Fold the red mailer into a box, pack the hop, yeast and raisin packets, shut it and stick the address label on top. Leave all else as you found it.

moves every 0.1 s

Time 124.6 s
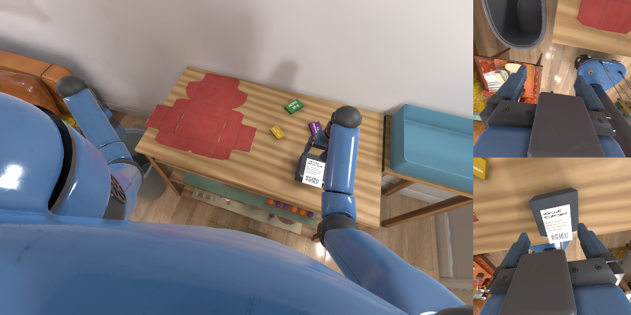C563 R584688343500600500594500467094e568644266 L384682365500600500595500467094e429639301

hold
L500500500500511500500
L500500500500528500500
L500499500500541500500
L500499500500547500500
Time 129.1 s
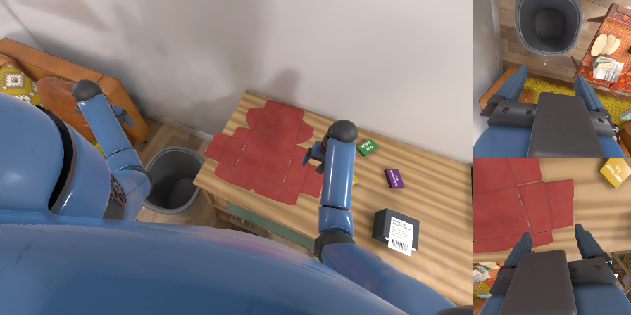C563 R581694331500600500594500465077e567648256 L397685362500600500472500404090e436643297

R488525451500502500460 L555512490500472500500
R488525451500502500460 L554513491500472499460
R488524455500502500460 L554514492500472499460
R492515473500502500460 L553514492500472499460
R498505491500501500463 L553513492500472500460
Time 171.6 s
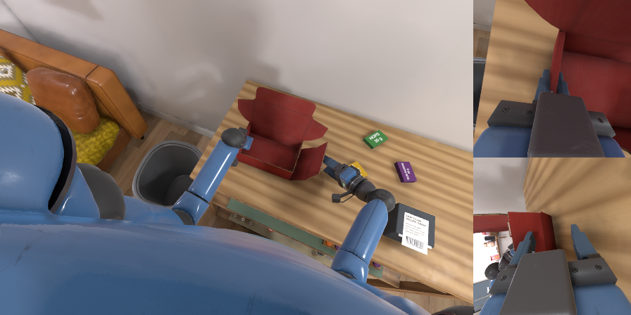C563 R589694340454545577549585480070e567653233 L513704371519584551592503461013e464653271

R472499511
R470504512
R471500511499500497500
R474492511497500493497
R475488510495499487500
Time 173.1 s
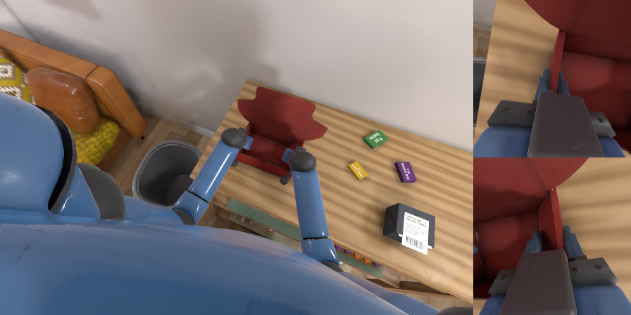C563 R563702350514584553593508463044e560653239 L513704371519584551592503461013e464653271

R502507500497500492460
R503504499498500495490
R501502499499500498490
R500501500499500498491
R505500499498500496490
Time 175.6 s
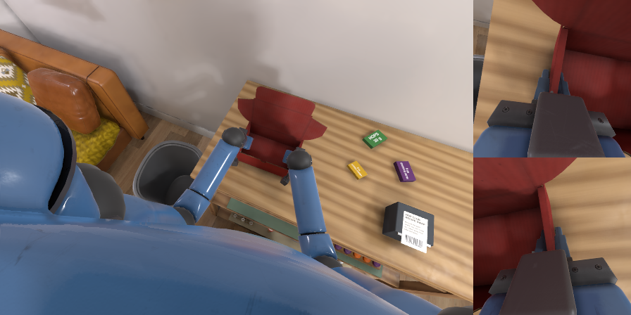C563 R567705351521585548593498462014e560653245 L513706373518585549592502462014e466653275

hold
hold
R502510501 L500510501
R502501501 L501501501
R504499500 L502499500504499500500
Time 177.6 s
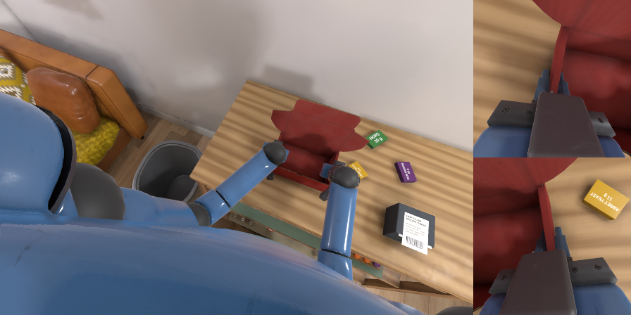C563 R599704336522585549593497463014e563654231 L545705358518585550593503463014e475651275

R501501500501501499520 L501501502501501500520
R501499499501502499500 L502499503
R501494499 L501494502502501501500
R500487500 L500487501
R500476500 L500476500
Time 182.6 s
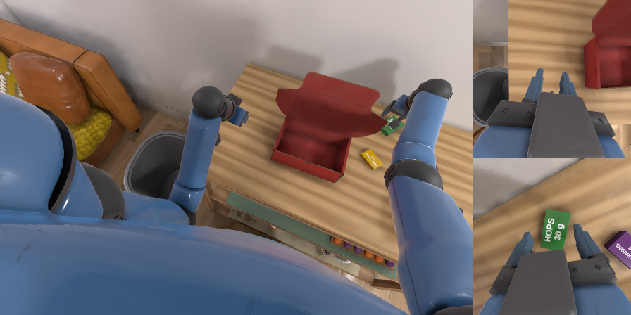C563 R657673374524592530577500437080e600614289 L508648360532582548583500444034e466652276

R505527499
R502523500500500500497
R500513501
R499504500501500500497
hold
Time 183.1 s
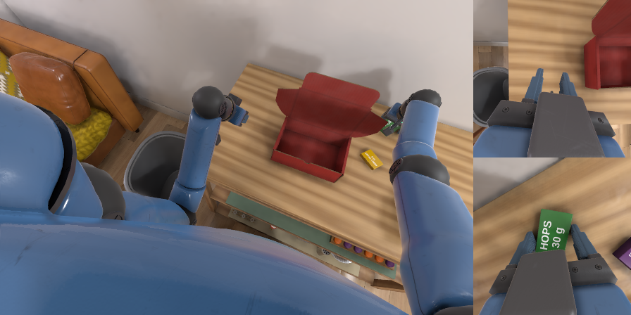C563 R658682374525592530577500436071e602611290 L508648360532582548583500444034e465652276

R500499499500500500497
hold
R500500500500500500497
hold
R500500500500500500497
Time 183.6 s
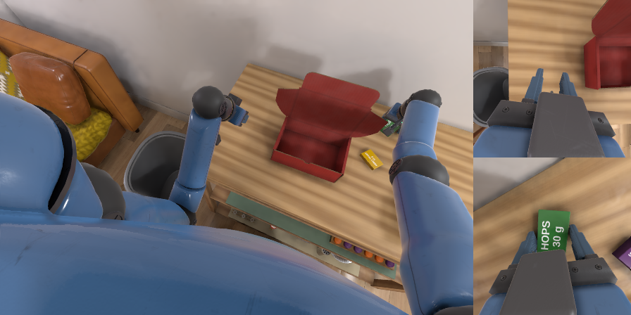C563 R658681374525592530577500436065e602611290 L508648360532582548583500444034e465652276

hold
R500500500500500500497
hold
R499500500500500500497
hold
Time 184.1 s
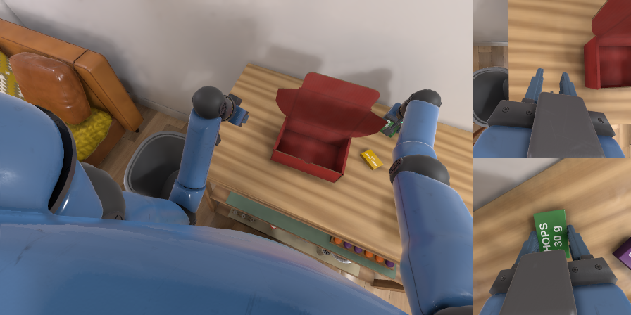C563 R658682374525592530577500436056e602611290 L508648360532582548583500444034e465652276

R500500499500500500497
hold
R500497500500500500497
R500482500
R500466500
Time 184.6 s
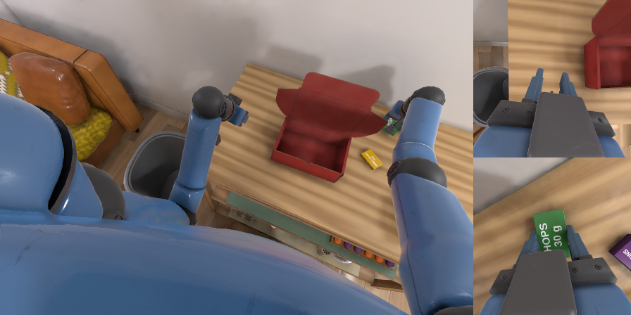C563 R658676374525592530577500436054e601612289 L508648360532582548583500444034e465652276

R500473500
R500489500
hold
R500500500
hold
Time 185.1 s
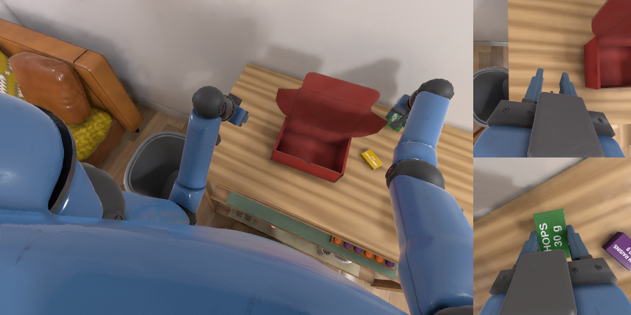C563 R658672374525592530577500436054e601613289 L508648360532582548583500444034e465652276

hold
R500495500e500496500 L500495499e500496501
R500487500e500489500 L500488500e500488501
R500479500e500482500 L500480500e501481501
R500475499e499480500 L500476499e501478503
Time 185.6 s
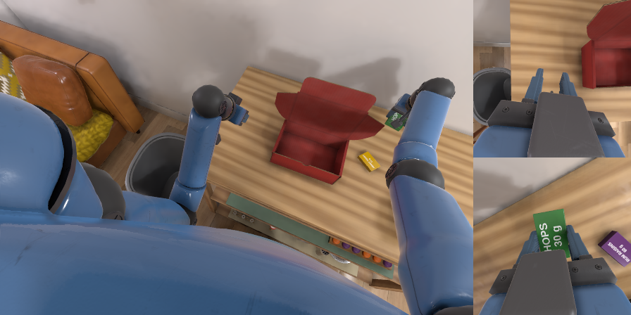C563 R658670374525592530577500436054e601615289 L508647360532582548583500444034e466653277

R499475499e499480500 L500475499e501479504
R500479499e500480500 L500478500e501480502
R500481500e500480500 L500480500e500480500
R500484500e500480500 L500484500e499481497
R500491500e500484500 L500491500e498485496
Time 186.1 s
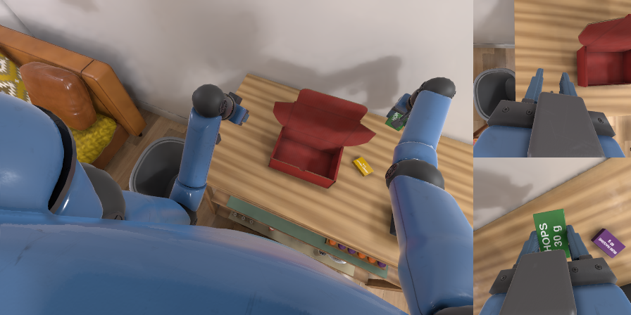C563 R658670374525592530577500436054e601614289 L508647360532582548583500444034e466652277

hold
hold
R500499500
hold
hold
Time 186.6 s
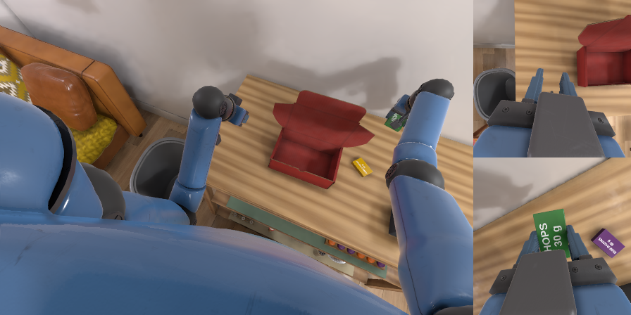C563 R658672374525592530577500436054e601614289 L508648360532582548583500444034e465652276

R495496490
R489493477500500501500
R485492469
R481490463501500501500
R473490456501499502500
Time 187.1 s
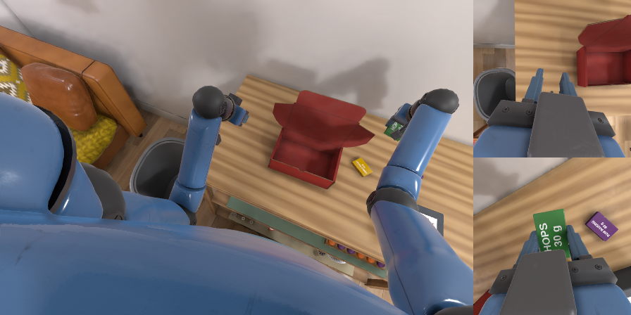C563 R650668360523592531577502437054e595628278 L508648360532582548583500444034e465652276

R467490452
R463492452500498502500
R459493454500497502500
R458494455500497502500
R456496459500496501500
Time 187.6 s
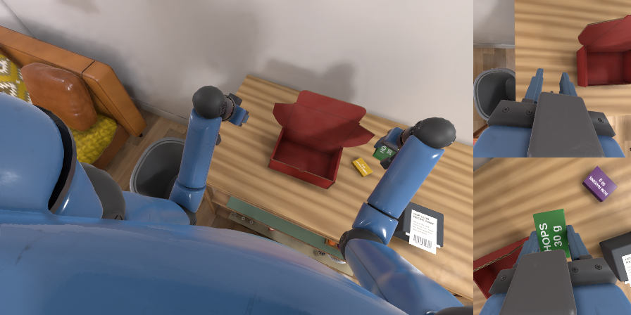C563 R629663335519592533580505440054e581646257 L508648360532582548583500444034e466652276

R451499465499495500500
R446503477499494500500
R444509495499494500500 L499500500
R444514512499493499500
R448517524499492498500
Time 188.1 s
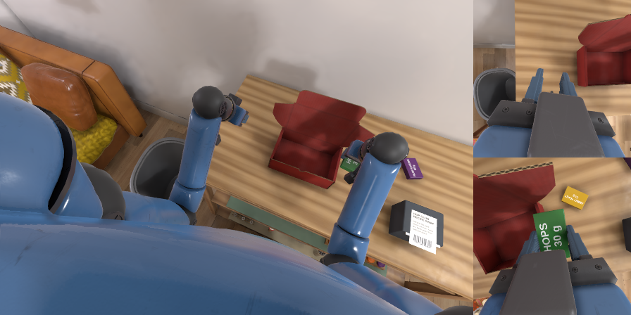C563 R603667329517592534586503449054e568652244 L508648360532582548583500444034e466652277

R451518531500491498500
R452518533500491498500
R461522526500492499500
R480532514
R495541503
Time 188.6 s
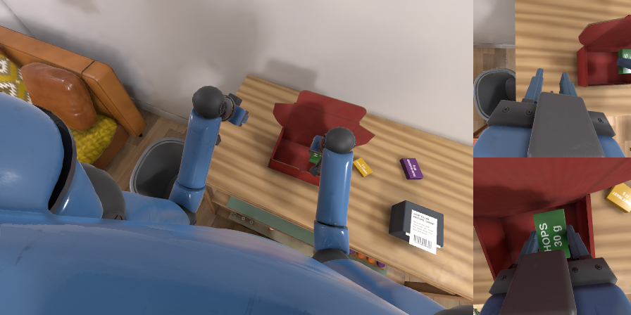C563 R582682343516592536592499461054e563651247 L508648360532582548583500444034e466652276

R501544499
R501539499
R501527499
R500515500
R500506500
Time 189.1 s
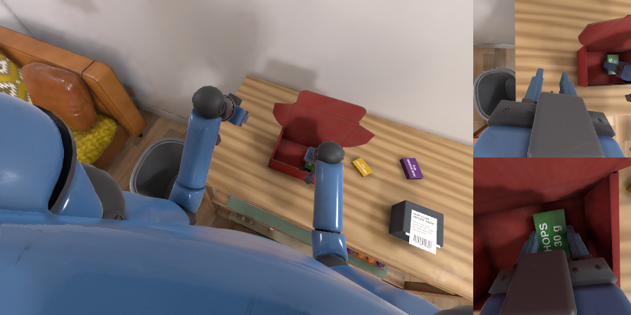C563 R582698343515592536592500461054e563652243 L508648360532582548583500444034e466652276

R500501500500500500513
hold
hold
hold
hold
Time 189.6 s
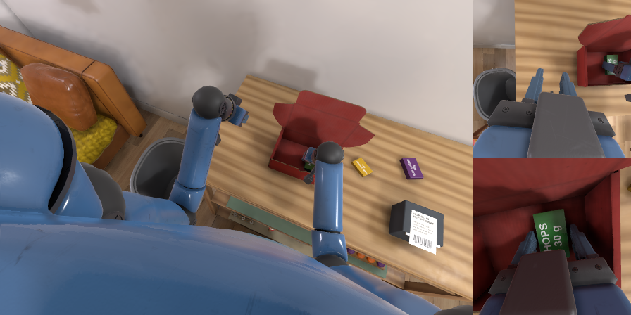C563 R582698343515592536592500461067e563652243 L508648360532582548583500444034e465652276

hold
R500495500
R500486499
R500477500
R500469500
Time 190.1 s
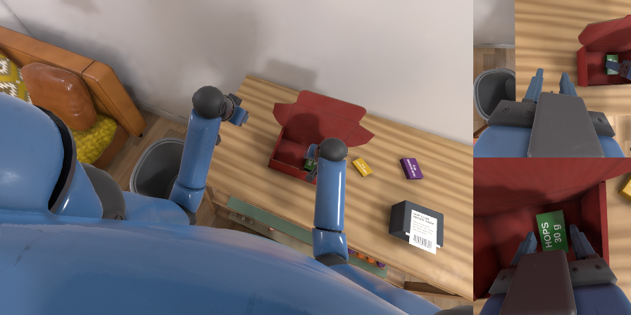C563 R582690343515592536592500461067e563652243 L508648360532582548583500444034e465652276

R500464500
R500463500
R509468495500499500500
R530478486500496500500
R547488478499494500500
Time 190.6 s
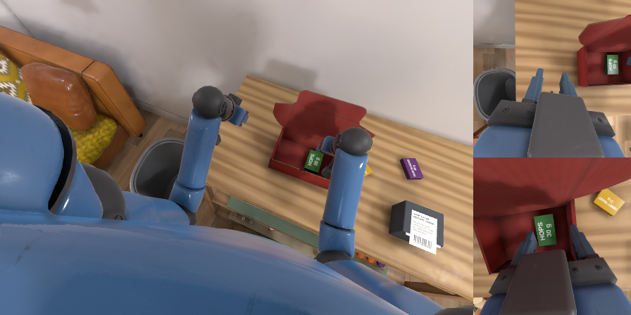C563 R591674338514592537594500465067e565652246 L508648360532582548583500444034e466652276

R554495474499493500500
R555498474500493500500
R555500474500493500500
R555500473499494499500
R555500473499494499500
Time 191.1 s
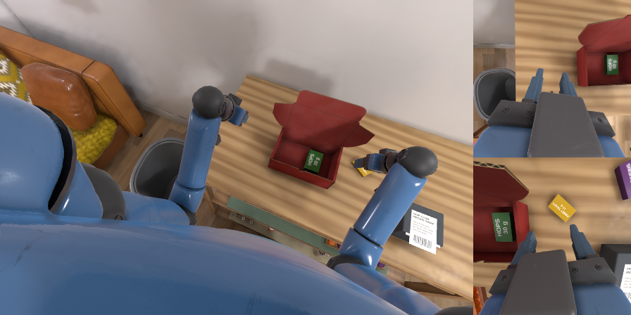C563 R621674324509592537597500477067e572652243 L508648360532582548583500444034e466652276

R555500475500493500500
R556501479500493500500
R556505488500494499500
R556510503500494499500
R554514518500494500500
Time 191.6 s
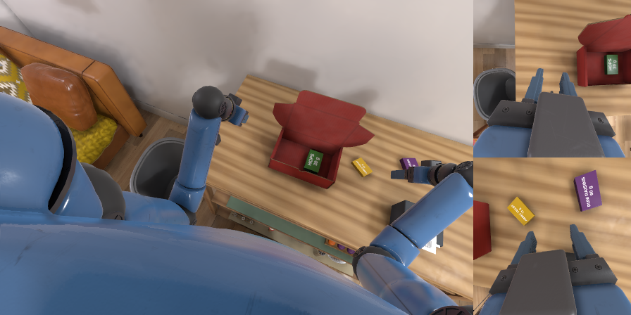C563 R651677319503592539600500490067e587647247 L508648360532582548583500444034e466652276

R550517529500494500500
R545517532500494499500
R539515530500494499500
R535514527500495499500
R523509519500497499500
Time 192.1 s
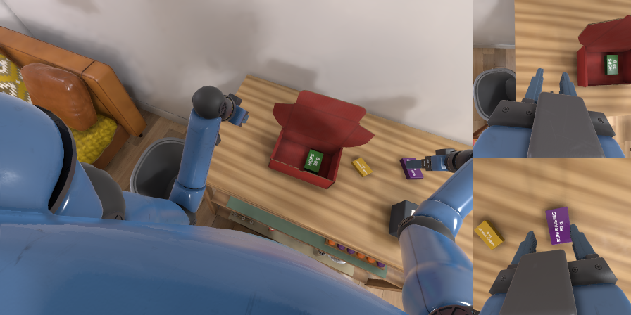C563 R674686334499592539600501501067e609630262 L508648360532582548583500444034e465652276

hold
R500500503
hold
R499500500500500499497
R502511500
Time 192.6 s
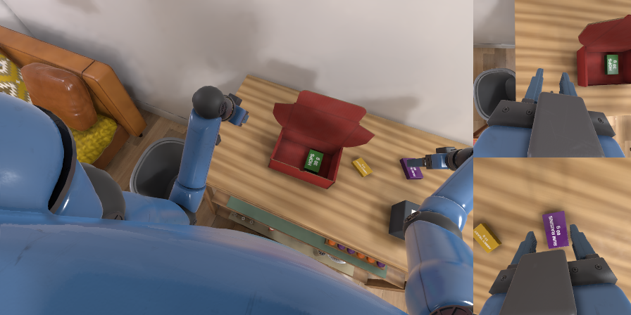C563 R675686335500592539600499502067e611628264 L508648360532582548583500444034e466652276

R505525501
R505529501500500500497
R502525500
R500514500500500500497
R499504500
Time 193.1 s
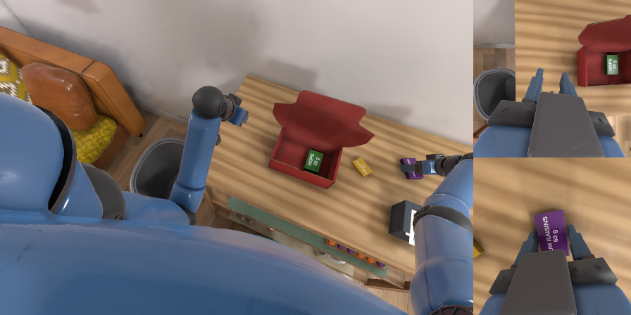C563 R676698335499592539600500502059e615623266 L508648360532582548583500444034e465652276

R500500500501500500497
hold
R500499500500500500497
R500499500
R500500500500500500497
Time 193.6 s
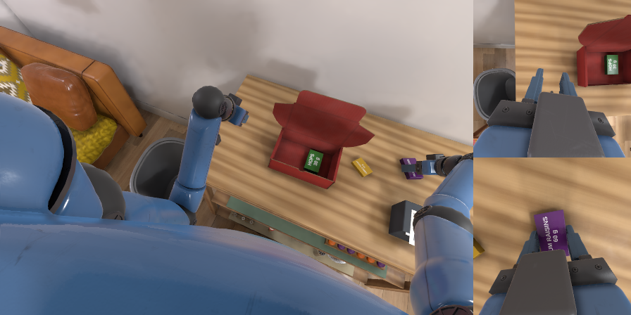C563 R676698335499592539600500502053e615623266 L508648360532582548583500444034e465652276

hold
hold
R500499500
R500486500
R500468500
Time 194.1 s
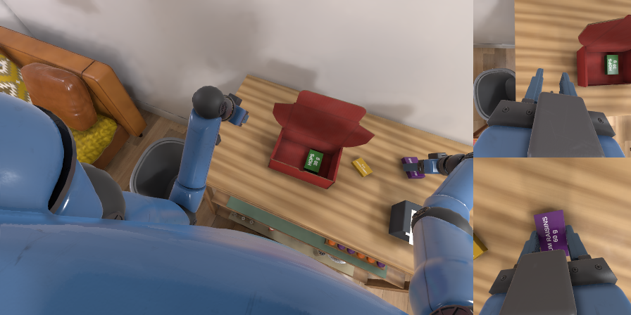C563 R676694335499592539600500502052e614624265 L508648360532582548583500444034e465652276

R499469500
R499486499
hold
hold
R487494492500502500500
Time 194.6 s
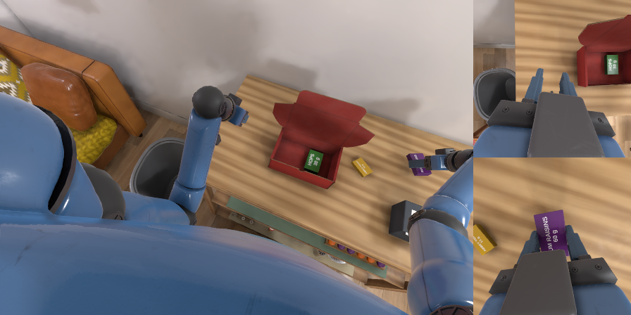C563 R675688335500592539600500501052e613626264 L508648360532582548583500444034e465652276

R473487482500503500500
R465484476500504500500
R461481472500505500500
R456480470499505500500
R452481472499505501500
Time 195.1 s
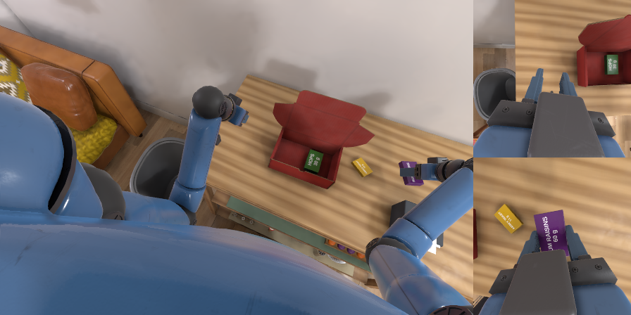C563 R658679322503592539600499493052e595643252 L508648360532582548583500444034e466652276

R449482478500505501500
R445487491500505500500
R443492505499505500500
R443497517499505501500
R445499523500505501500
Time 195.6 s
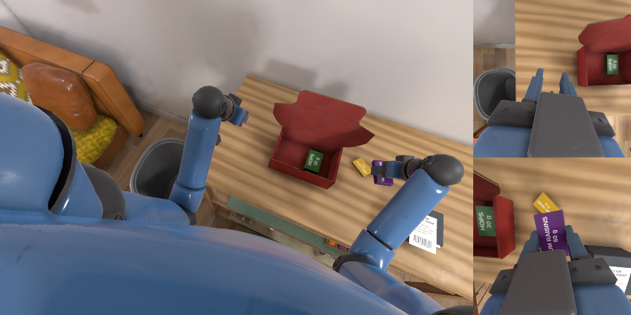C563 R626673322507593537598499482052e576651243 L508648360532582548583500444034e466652276

R446500525500505501500
R446500525500506501500
R446500525501506500500
R446500525501505500500
R447500525500505500500
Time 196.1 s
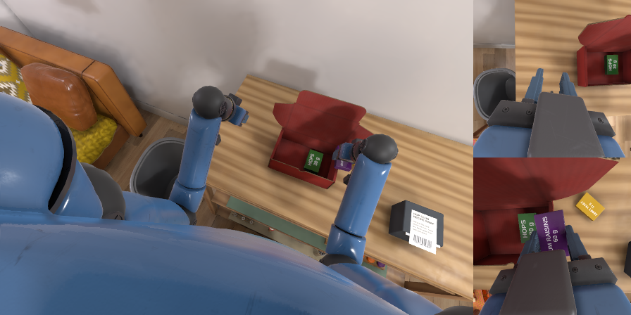C563 R599674334511592537596499473052e567652244 L508648360532582548583501444034e466652276

R447500525500505501500
R446500525501505501500
R447500525501505500500
R448501524501505500500
R453506522501505500500
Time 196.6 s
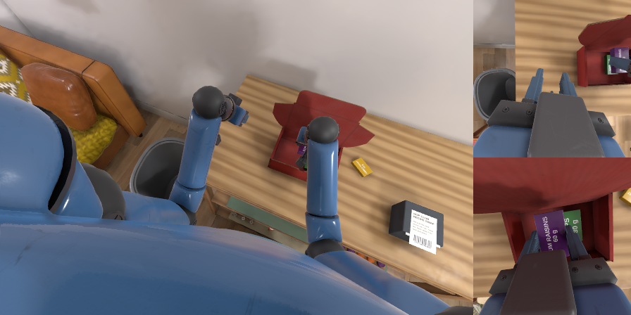C563 R569674348515592536593499463052e560650252 L508648360532582548583501444034e466652276

R472522513
R491537503
R500543499
R502541498
R502531499
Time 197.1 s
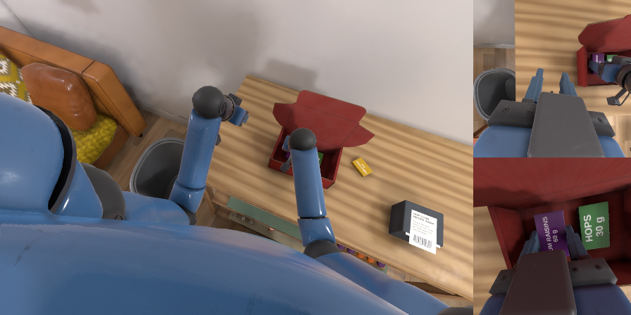C563 R562694351516592536592499461052e558650251 L508648360532582548583501444034e465652276

R500520499
R500509500
R500502500500500500513
hold
hold
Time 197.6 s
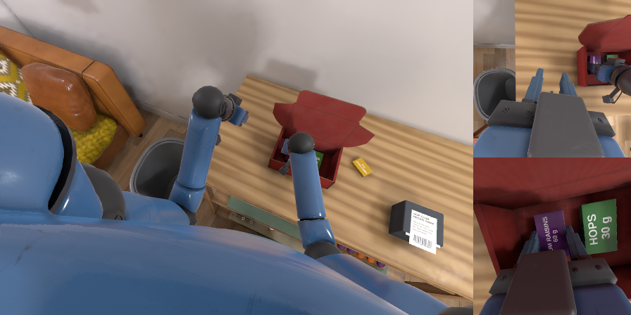C563 R562698351516592536592499461052e559650250 L508648360532582548583500444034e466652276

hold
hold
hold
R500497499
R500489499
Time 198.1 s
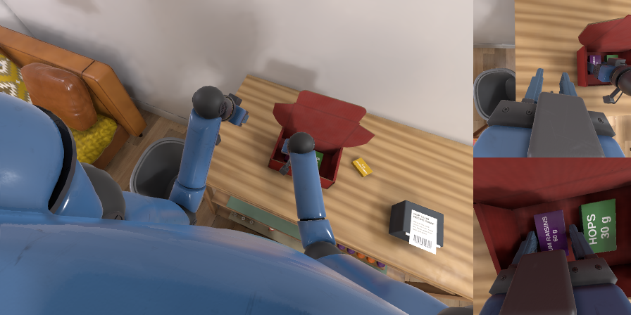C563 R562697351516592536592499461065e559650250 L508648360532582548583500444034e466652276

R500480500
R500470501
R500465500
R500463500
R505465498500498500497
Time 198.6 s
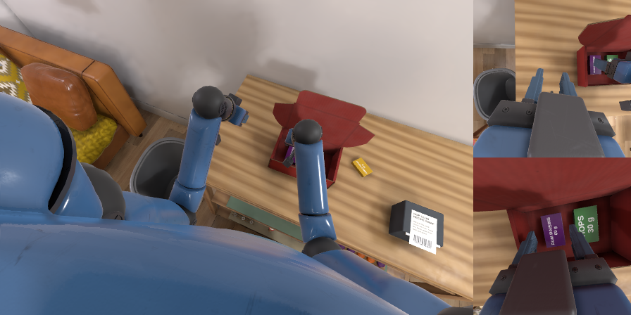C563 R563679351516592536592500461065e558650253 L508648360532582548583500444034e466652276

R524476487502490500500
R543487477503483500500
R552491472503481499500 L501499499
R553491472503481498500
R552493473501481498500
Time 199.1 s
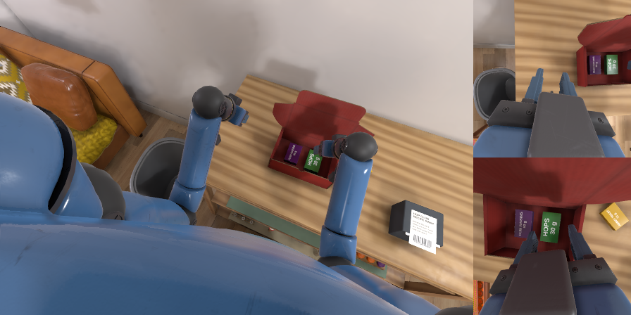C563 R584673340505590544599500488062e564652243 L508648360532582548583500444034e465652277

R552495475498481497500
R553501479496482497500
R554509485494483497500
R553519494491483497500
R549527503489484497500
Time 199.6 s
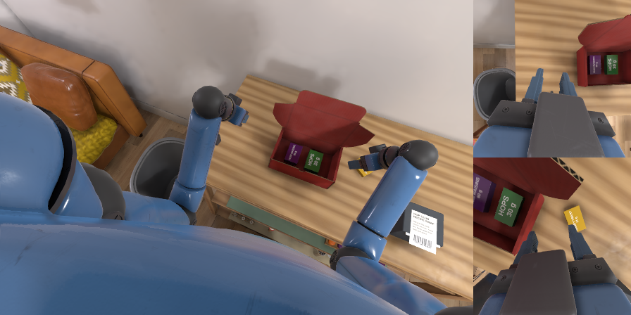C563 R616677330494594533597497526062e575650247 L508648360532582548583500444034e466652276

R542529515488485498500
R534527523488485498500
R520517518492490499500
R506506508497497499500
hold
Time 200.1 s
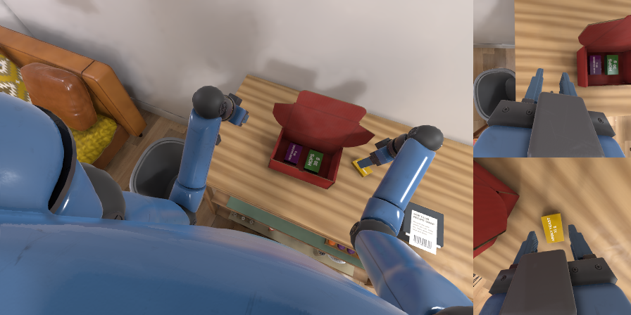C563 R628687337491598519590500543062e587642262 L508648359532582548583500444034e465652276

hold
hold
hold
hold
R500500501
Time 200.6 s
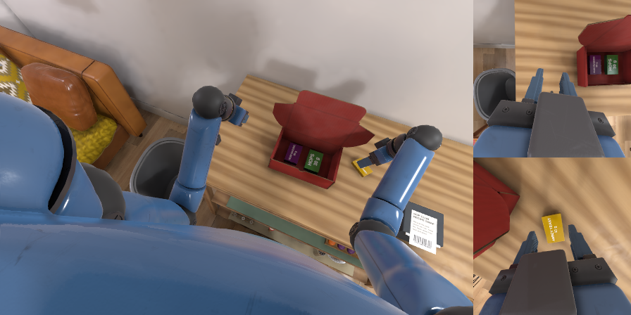C563 R627687337491598519591500542062e587642262 L508648360532582548583500444034e465652276

hold
hold
R501515499500500500497
R502529499
R502530498
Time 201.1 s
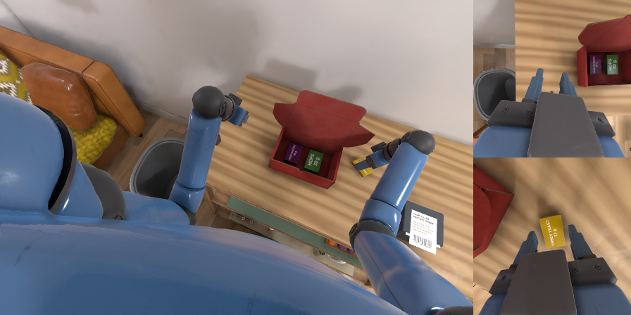C563 R628695337491598519591500542060e587642262 L508648360532582548583500444034e466652276

R501522499
R500512500500499499497
hold
R499500500500500500497
hold
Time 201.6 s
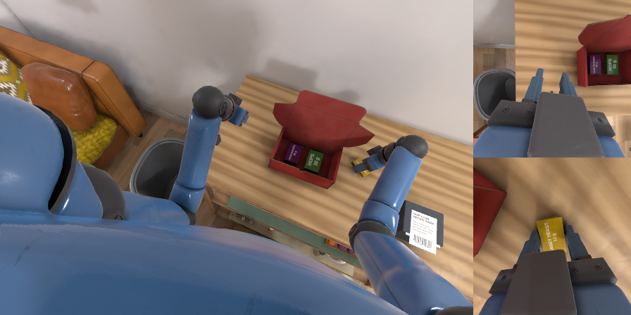C563 R628699337491598519590500543053e587642261 L508648360532582548583500444034e466652276

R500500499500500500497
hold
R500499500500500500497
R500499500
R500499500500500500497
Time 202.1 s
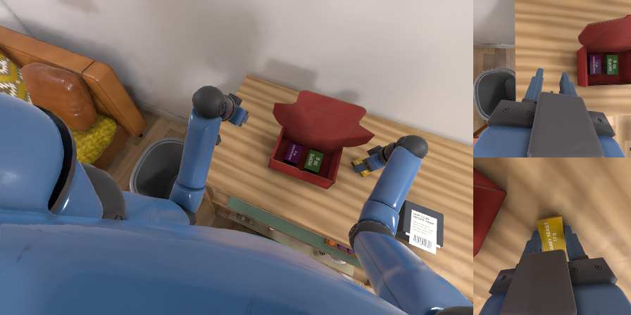C563 R628699337491598519590500543047e587642261 L508648360532582548583500444034e466652276

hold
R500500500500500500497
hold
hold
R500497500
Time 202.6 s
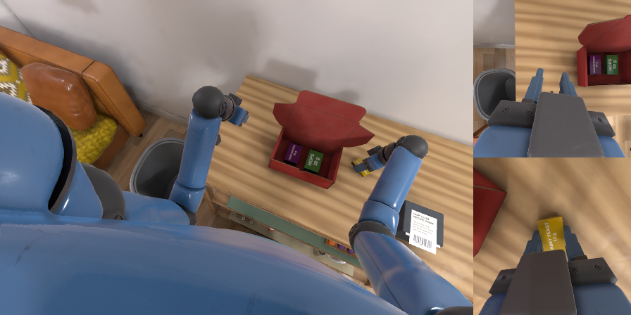C563 R628699337491598519590500543044e587642261 L508648360532582548583500444034e466652276

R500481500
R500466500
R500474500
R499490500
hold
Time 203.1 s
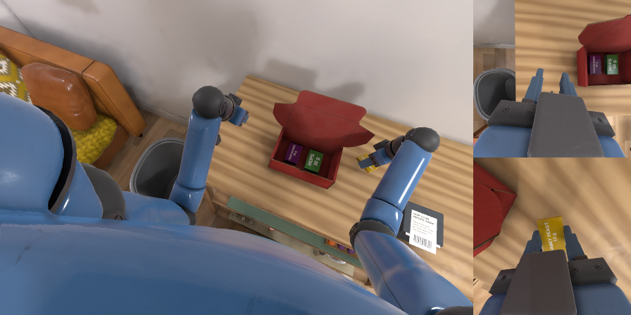C563 R628689337492598519590500543045e587642262 L508648360532582548583500444034e466652276

R500500500
hold
hold
R500499499
hold
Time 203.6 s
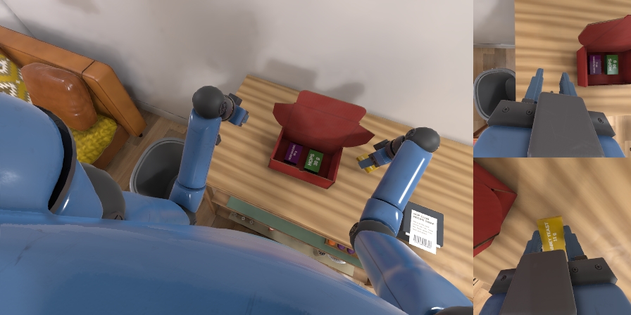C563 R628689337491598519590500543044e587642262 L508648360532582548583500444034e466652276

hold
R500500499
hold
hold
R492487487502510500500
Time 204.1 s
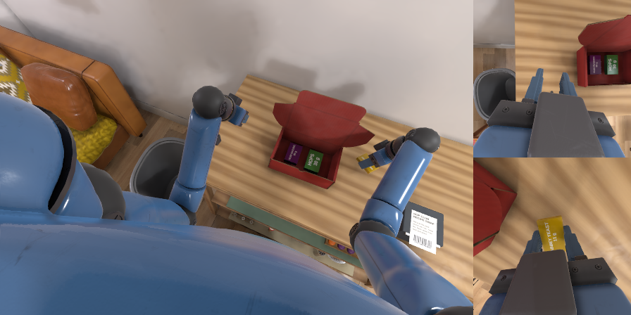C563 R628688336492598519591500541044e587642261 L508648360532582548583500444034e465652276

R483474474505519500500
R478469469506523500500
R478469469506523501500
R479470469506522502500
R481472472506521502500
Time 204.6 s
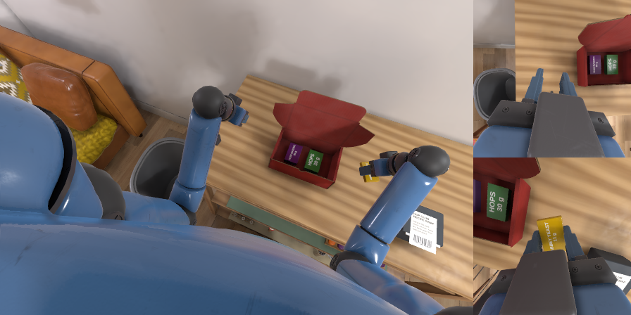C563 R617672320501595532600498501044e575651245 L508648360532582548583500444034e466652276

R488483483504513502500
hold
R500500499
hold
B499500500
